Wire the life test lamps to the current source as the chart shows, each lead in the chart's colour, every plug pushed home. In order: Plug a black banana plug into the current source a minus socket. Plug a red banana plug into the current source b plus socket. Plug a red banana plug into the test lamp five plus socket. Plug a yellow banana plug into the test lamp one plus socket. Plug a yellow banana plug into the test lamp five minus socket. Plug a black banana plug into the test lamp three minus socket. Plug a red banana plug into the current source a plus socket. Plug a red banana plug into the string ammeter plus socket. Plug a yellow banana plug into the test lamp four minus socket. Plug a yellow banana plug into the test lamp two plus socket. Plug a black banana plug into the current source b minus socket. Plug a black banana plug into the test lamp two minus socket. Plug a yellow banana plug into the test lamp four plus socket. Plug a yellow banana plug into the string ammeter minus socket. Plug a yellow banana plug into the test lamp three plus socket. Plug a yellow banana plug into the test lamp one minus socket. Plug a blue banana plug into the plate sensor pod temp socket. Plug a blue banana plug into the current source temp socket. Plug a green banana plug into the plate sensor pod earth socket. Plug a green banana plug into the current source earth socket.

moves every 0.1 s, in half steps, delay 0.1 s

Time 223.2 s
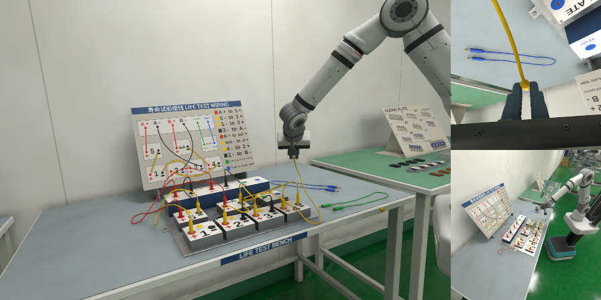C511 R562557500520577561405499532011e615454431

R447490440471552511500
R442494438472552515500
R438496439474552517500
R437496439476552521500
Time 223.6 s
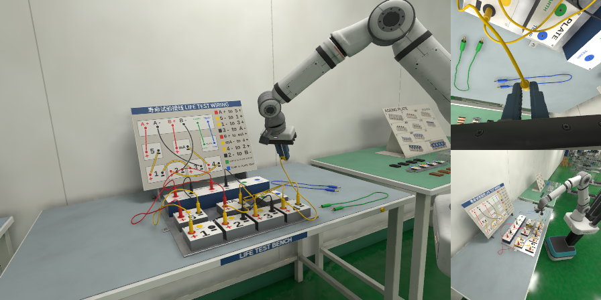C511 R552555490528588539420500559011e610458431

R437498439478552523500
R434498437481552524500
R433500439483552524500
R431502440485552526500
